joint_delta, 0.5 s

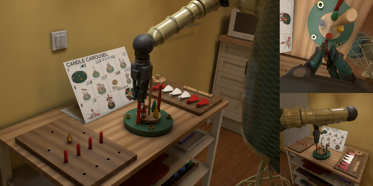R joints 95 55 62 117 81 67 -12, 628 -252 175, 0 0 -100, -97 26 0, 14. Torso joints 838. Base. Camera 143 893 752, 36 -84 -41, -91 -41 6

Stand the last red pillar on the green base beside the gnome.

R493503504498499497496486 T499
